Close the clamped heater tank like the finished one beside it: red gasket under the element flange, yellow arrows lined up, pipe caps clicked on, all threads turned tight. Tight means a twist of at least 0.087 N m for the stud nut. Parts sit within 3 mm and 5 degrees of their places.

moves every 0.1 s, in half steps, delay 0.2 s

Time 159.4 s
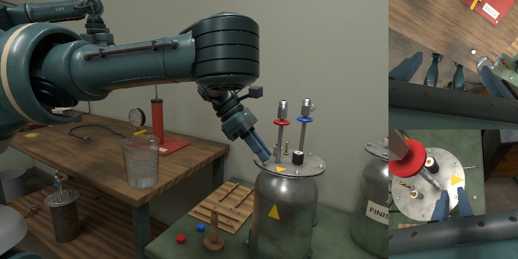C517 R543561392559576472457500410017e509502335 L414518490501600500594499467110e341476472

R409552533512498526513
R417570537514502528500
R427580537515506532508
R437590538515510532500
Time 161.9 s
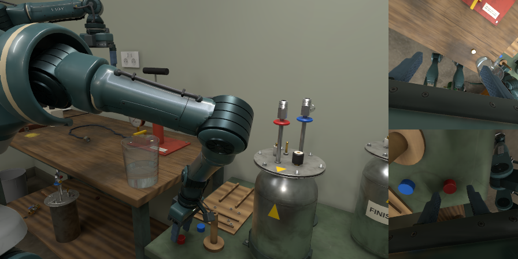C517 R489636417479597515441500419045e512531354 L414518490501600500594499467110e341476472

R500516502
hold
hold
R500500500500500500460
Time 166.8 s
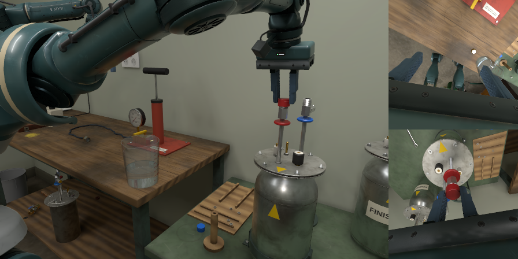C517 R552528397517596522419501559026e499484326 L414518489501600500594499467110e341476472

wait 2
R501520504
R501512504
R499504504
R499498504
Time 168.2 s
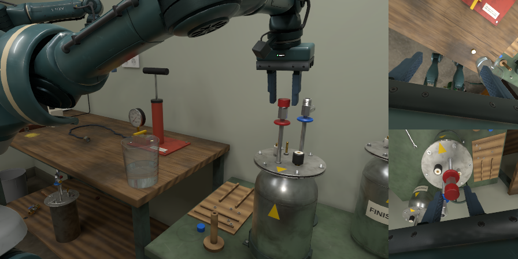C517 R552528398515596521419500559040e499485327 L414518490501600500594499467110e341476472

R502484500
R498468501498498500500
R487456501495494503500
R474456504495488505500
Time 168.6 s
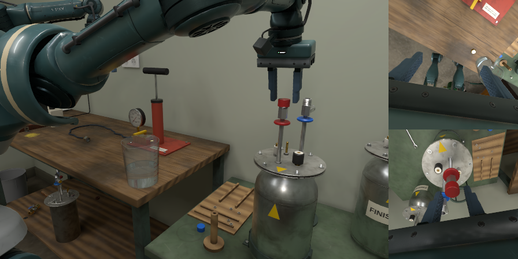C517 R552526398515596521419500559040e499485327 L414518490501600500594499467110e341476472

R448478512495478505500
R423502520495470503503e488490489
R414524532498470501500
R416542541502476500503
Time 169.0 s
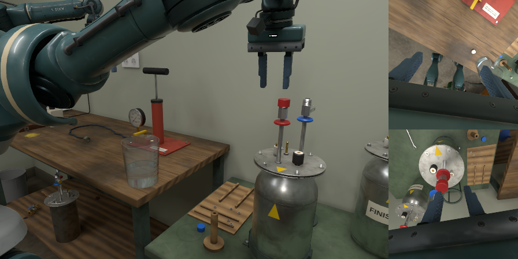C517 R543519400510598519412500548040e499483328 L414518490501600500594499467110e341476472

R426556548504484499500
R436566550
R447576549500498502500
R456584543497502503503
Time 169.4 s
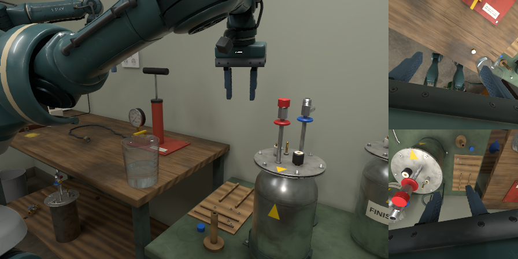C517 R526529409508597521406501534046e498484326 L414518490501600500594499467110e341476472

R464590536493504502500
R468594531489506503500
R470596528488506505500
R473598524486506505500
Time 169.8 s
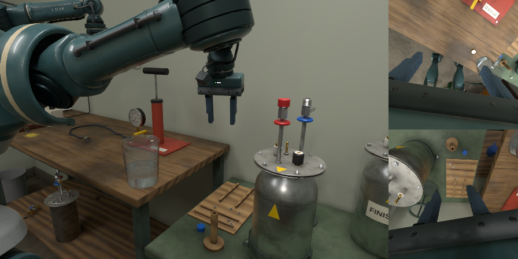C517 R517548418507598516407500536049e504489333 L414518490501600500594499467110e341476472

R476598521486506505500
R477600517484506506500
R480600516484506506500
R482600514484504506500
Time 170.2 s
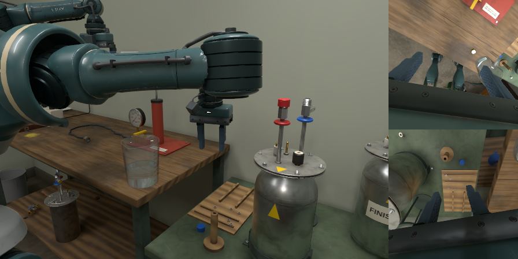C517 R511570423502600506409500540049e512506343 L414518490501600500594499467110e341476472

R484602513486504507500
R485602511486504507500
R487602509486502507500
R489602510486500505500
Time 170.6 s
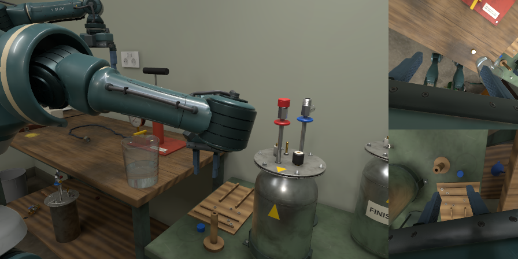C517 R508592425497600494410500544049e512530353 L414518490501600500594499467110e341476472

R490602506488500505500
R493600504488500505500
R495596503488500505500
R497590505491498504500
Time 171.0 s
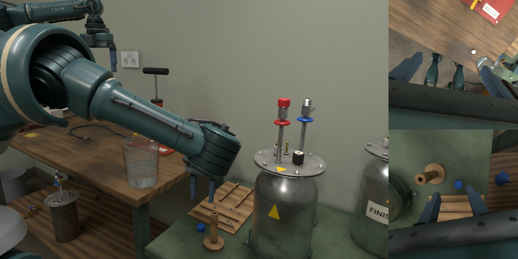C517 R506615427491598483411500545049e508546362 L414518490501600500594499467110e341476472

R497570503495498503500
R500546500498498501500
R500522500
R500506500
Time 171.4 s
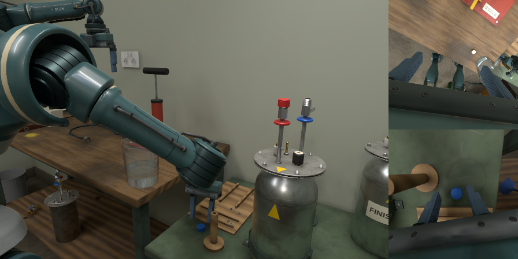C517 R505633428488597477410500544049e502556369 L414518490501600500594499467110e341476472

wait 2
R500500500
hold
R501508504498500500493
R500522510
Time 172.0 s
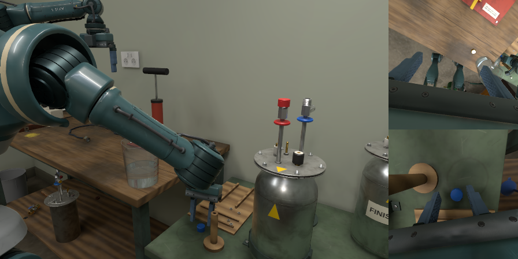C517 R505634428489597477410500544049e501557370 L414518490501600500594499467110e341476472

R499530512500502500495
R500530508
R499522504500500500500
R500510500
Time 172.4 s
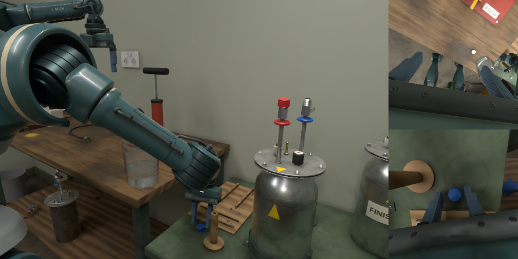C517 R505638429488596476410500544040e499559373 L414518490501600500594499467110e341476472

R500502500
R500500500
R500500500500500500460
hold
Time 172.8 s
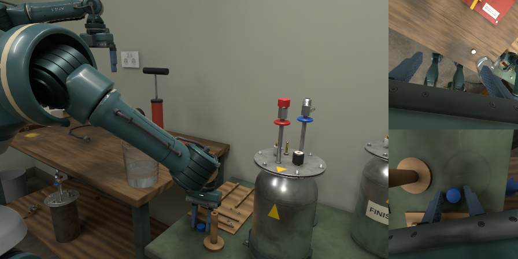C517 R505641430488596476410500544040e498560374 L414518490501600500594499467110e341476472

hold
hold
hold
hold
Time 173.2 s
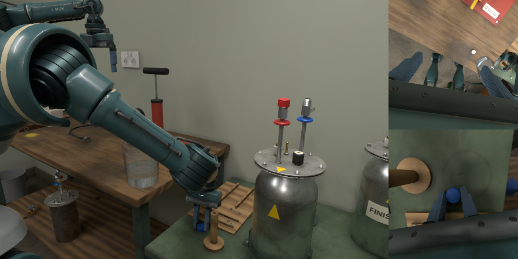C517 R505641429489596476410500544026e498560374 L414518490501600500594499467110e341476472

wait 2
R500482500500502500500
R500464500500508500500
R500444498500518500500
R501432496500528500500
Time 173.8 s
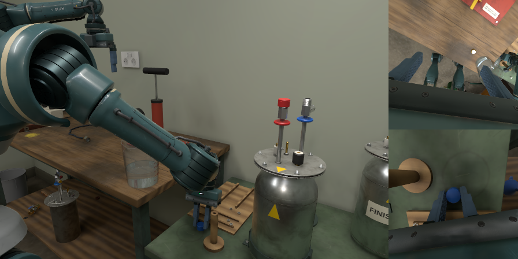C517 R505639430488597477411500545026e499560374 L414518490501600500594499467110e341476472

R503418495500534500500
R503410495500538500500
R504404491500538500500
R505402489500538500500
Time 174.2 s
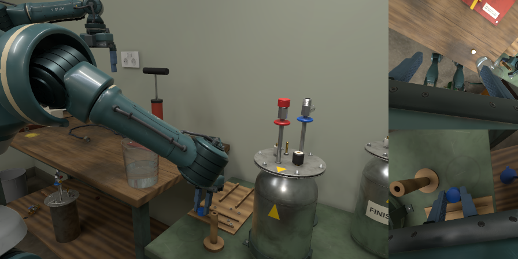C517 R505623429484597480423500563026e503554368 L414518490501600500594499467110e341476472

R507400487500538500500e524448469
R510402486498538500500e524444471
R514402487498538500500
R516404487500538502500
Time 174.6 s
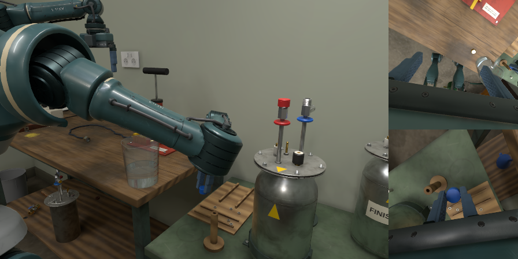C517 R507601426479597486444500583026e508545361 L414518490501600500594499467110e341476472

R516406485500538502500
R516410485500538500500
R520414486500538500500
R522416487500538500500
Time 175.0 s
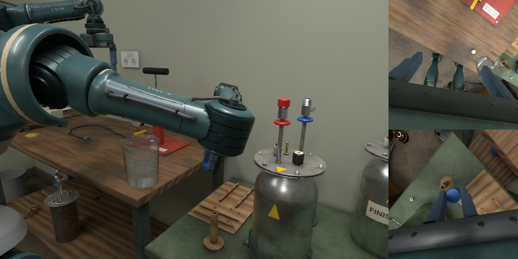C517 R510580423475597492470500595026e512532355 L414518490501600500594499467110e341476472

R522420487500538500500
R523426489500538500500
R525430490500538500500
R527432492500538498500
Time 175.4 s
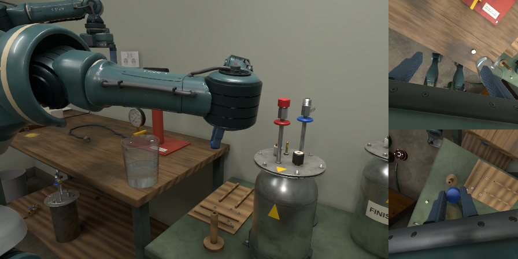C517 R514561421474597499498500600026e513519349 L414518490501600500594499467110e341476472

R527436490500538498500
R527438490500538500500
R529440491500538500500
R531444491500538500500e491464487
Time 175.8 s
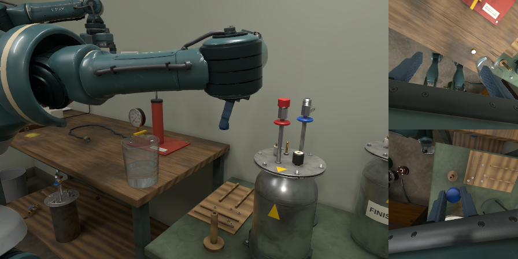C517 R520547419475597507527500596026e512506344 L414518490501600500594499467110e341476472

R533446492500538500500e490454491
R535448490498538500500e489458493
R537452491499538498500e491468496
R539454491500538498500e492472498
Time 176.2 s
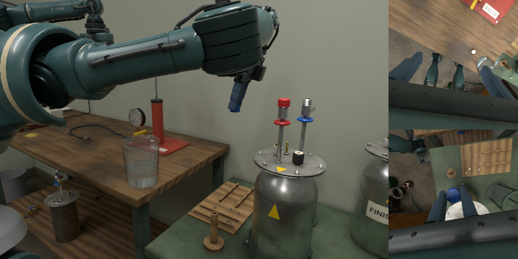C517 R527534417478596514553500585026e510497342 L414518490501600500594499467110e341476472

R542456490500538498500
R546460489500538500500
R549464487500538500500
R551470486500538498500
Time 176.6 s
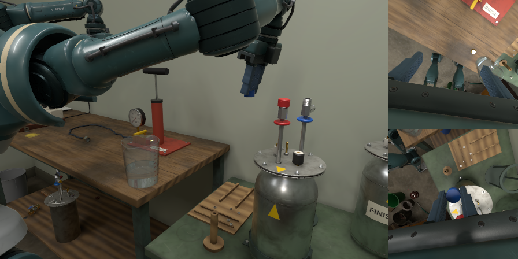C517 R535524415483597520575500566026e508491341 L414518490501600500594499467110e341476472

R555474485499538498500
R560478484498536500500
R564484483500536500500
R565490481500538498500
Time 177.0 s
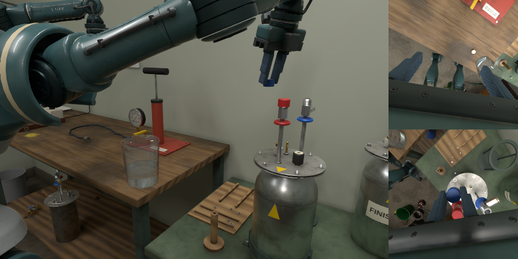C517 R547517411489597523591500542026e507486342 L414518490501600500594499467110e341476472

R565500481499538498500
R560510482499538498500
R553522484500536498500
R543530486500534498500
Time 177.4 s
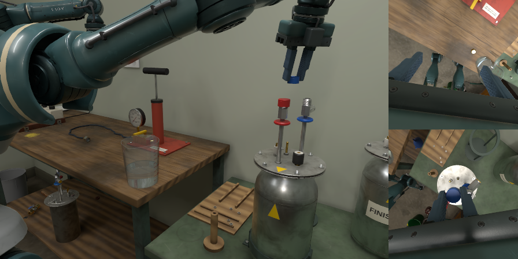C517 R561516408496597525599501515026e507482347 L414518490501600500594499467110e341476472

R527532492500526498500
R511528497500518500500
R504516499498510500500
hold
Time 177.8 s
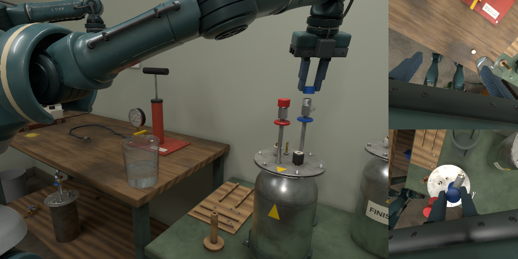C517 R569522405502596526600500492026e508485348 L414518490501600500594499467110e341476472

hold
hold
hold
R495504497
R491510496
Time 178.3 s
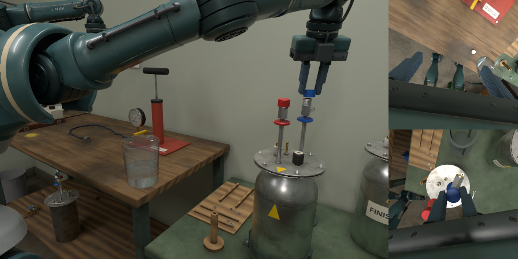C517 R569524405503597525599500489026e509485347 L414518490501600500594499467110e341476472

R495518497e497506487
R498522500
R500520502
R500522502
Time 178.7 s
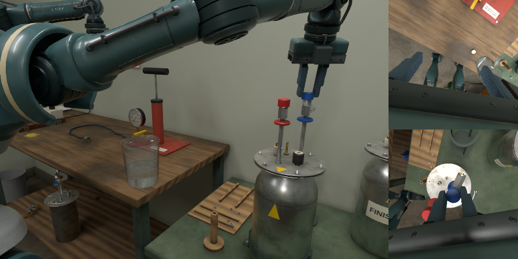C517 R568526405503597525599500489026e508486345 L414518490501600500594499467110e341476472

R500524502
R499530504
R499532504499498504500
hold
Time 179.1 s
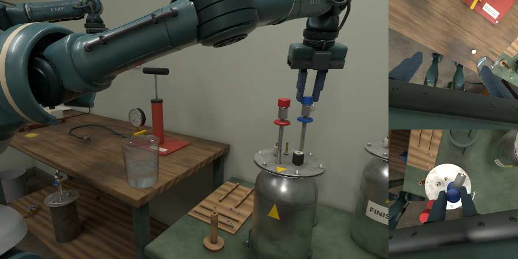C517 R568528405504596526599499489026e509488344 L414518490501600500594499467110e341476472

hold
hold
R497520503
R498512501
R498504501
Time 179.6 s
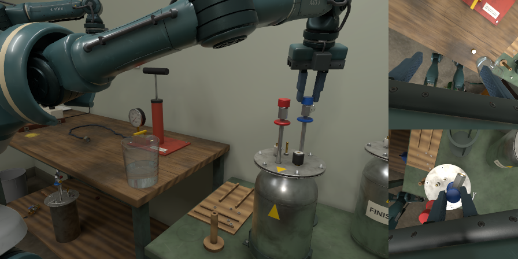C517 R568528405505596527599498489026e509488344 L414518489501600500594499467110e341476472

R498496501
R498496501500500502500
hold
hold
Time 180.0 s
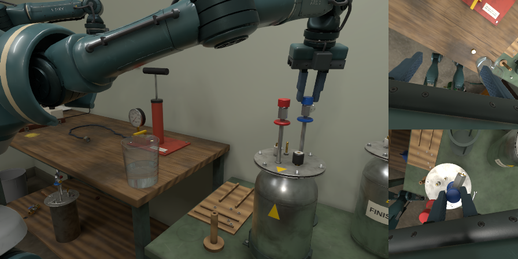C517 R568528405503597526599500490026e509488345 L414518490501600500594499467110e341476472

hold
R498498501500500500514
hold
R500500500
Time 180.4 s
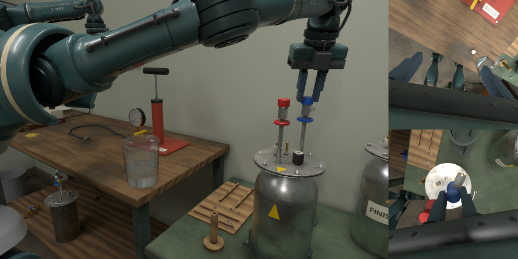C517 R568528405503597525599499490026e509488344 L415518490501600500594499467110e341476472

hold
R500498498
R500482500
R500464500
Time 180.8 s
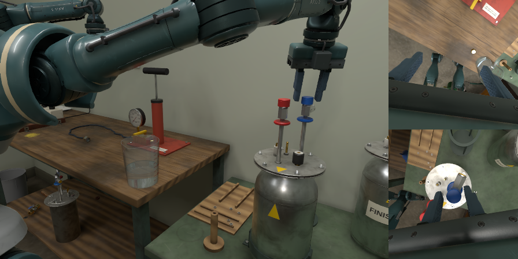C517 R568528405503597525599500490040e509487345 L414518490501600500594499467110e341476472

R500444500
R498432500
R496434501
R495444503
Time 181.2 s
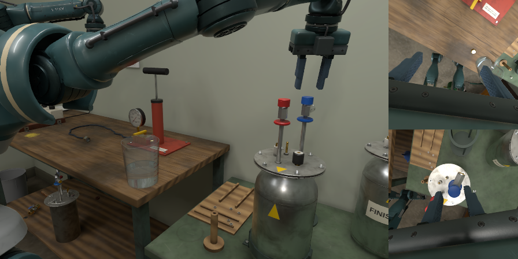C517 R568518405503597526599500490040e508484347 L414518490501600500594499467110e341476472

R498468501
hold
R500500500
hold
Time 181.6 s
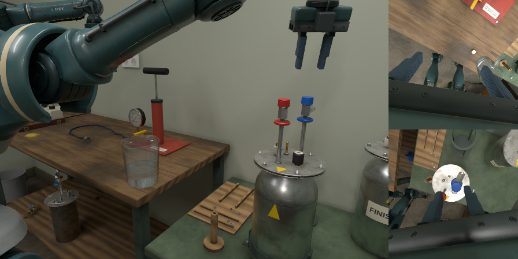C517 R567509405503597525599500490040e506478350 L414518490501600500594499467110e341476472

B500500501
B500500508
B501499522
B502499538
B502499552
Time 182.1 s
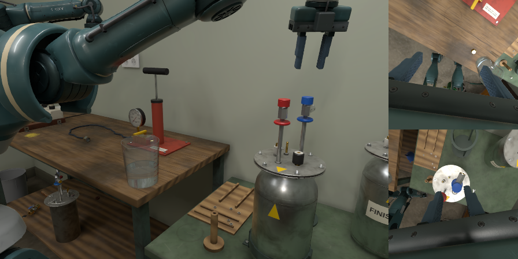C517 R567509407503597526600500491040e506478351 L413518490501600500595499468110e340476471

B502498562
B503498568
B503498570
B503498568
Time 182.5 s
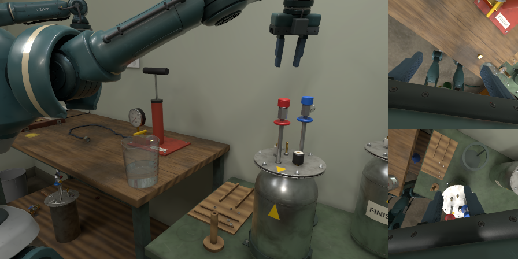C517 R561509434499597525600500506040e509478371 L397518494501600500598499482110e327476465

B503499562
B502499552
B501499539
B501499523
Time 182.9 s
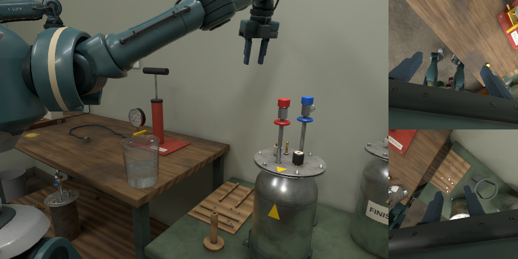C517 R546509471494597525597500526040e508478398 L373518496501600500600499503110e311476454

hold
hold
hold
hold
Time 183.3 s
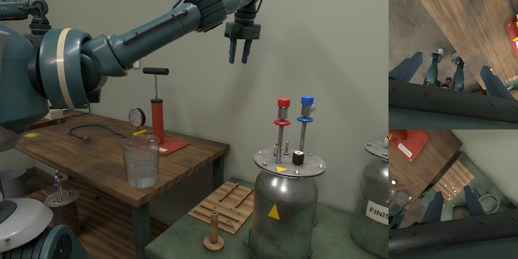C517 R538509484492597524594500533040e506478409 L364518496501600500599499511110e305476448

hold
hold
Re496490499
Re490478500
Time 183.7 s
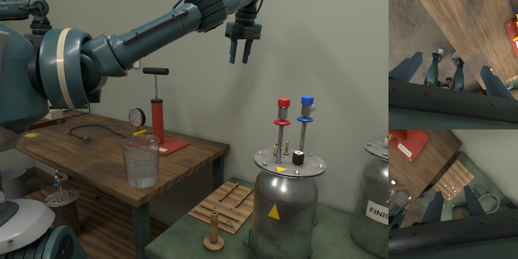C517 R538509484492597524594500533040e506478408 L364518496501600500599499510110e305476448

Re484472500
R500500498e481470501
Re482472506
hold
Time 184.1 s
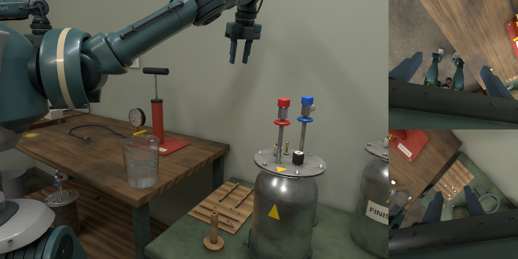C517 R538509484492597524594499533040e504474408 L364518496501600500599499510110e305476448

hold
Re496494501
R497496495502492500500
R492492492501482502500
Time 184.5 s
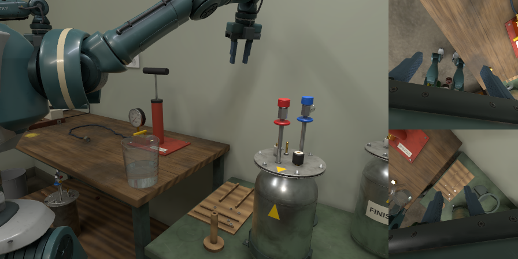C517 R538509484492597524594500533040e502470409 L364518496501600500599499510110e305476448

R488502483501474502500
R483516475501466502500
R480526466503462503500
R478532464503462503500
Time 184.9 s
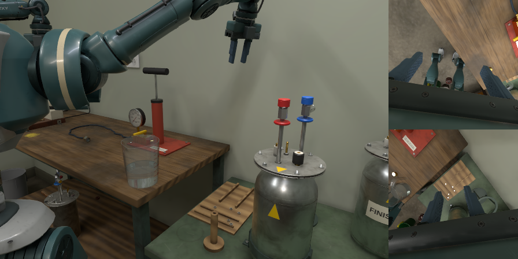C517 R536509481488596524588500547040e502471407 L364518496501600500599499510110e305476448

R479536462501462502500
R479540462501462504500
R477542461501462504500
R477542459501462504500
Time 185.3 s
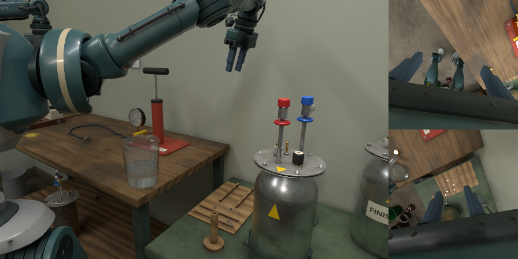C517 R532516473480596521571499570040e506476397 L364518496501600500599499510110e305476448

R480540458501462504500
R480540458501462504500
R482542458501462504500
R482542456501464504500
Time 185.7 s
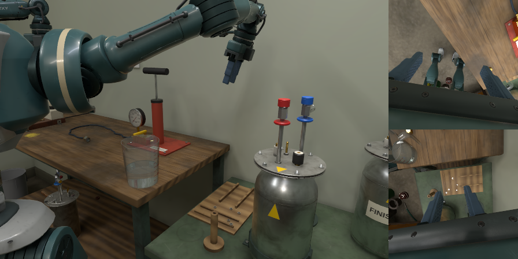C517 R527525464472595516548500587040e509482389 L364518496501600500599499510110e305476448

R482540456500464506500
R483540459500462506500
R483540459500462506500
R486538457500462506500
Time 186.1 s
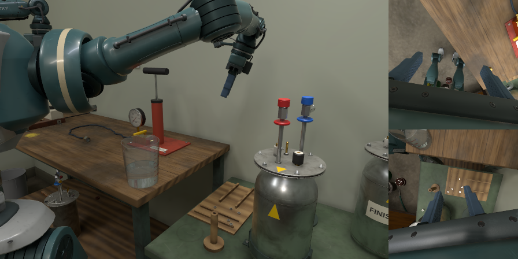C517 R523534454466594508522499597040e509484383 L364518496501600500599499510110e305476448

R486538457499462506500
R485538459499462506500
R487536460499464506500
R489534460499464506500
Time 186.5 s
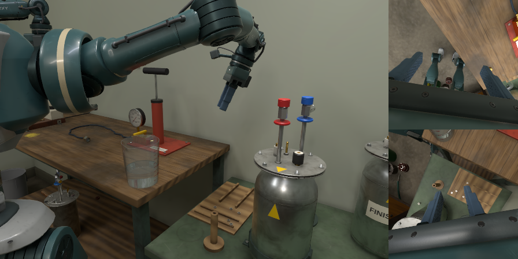C517 R520543445461592498493500600040e509486379 L364518496501600500599499510110e305476448

R489534460499462506500
R491534463499462506500
R491534463496462507500
R491534461496464507500
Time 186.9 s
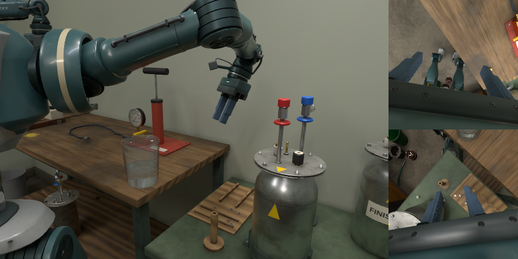C517 R518551437460591486466500594040e509487377 L364518496501600500599499510110e305476448

R491534461497464505500
R493532463497464505500
R495530464497462505500
R495532464495462505497
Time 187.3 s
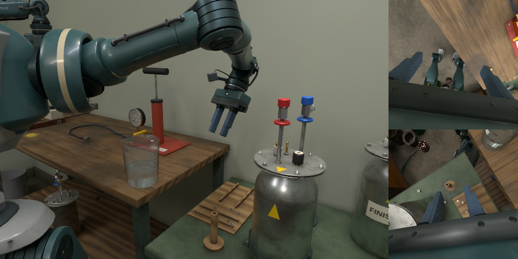C517 R516559428462589473441500581040e510488377 L364518496501600500599499510110e305476448

R495532464495464505500
R497532464495464505500
R497530464495462505500
R497530464493462504500
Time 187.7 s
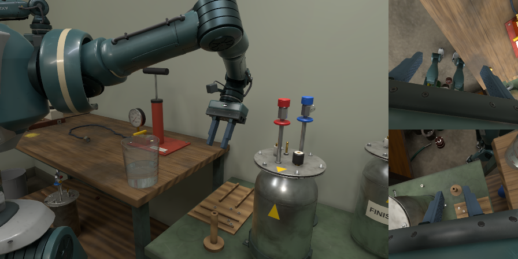C517 R515566420469586460421500561037e510488378 L364518496501600500599499510110e305476448

R498530467493464504500
R498532467493464502500
R500532467495462503500
R500530465493462502500
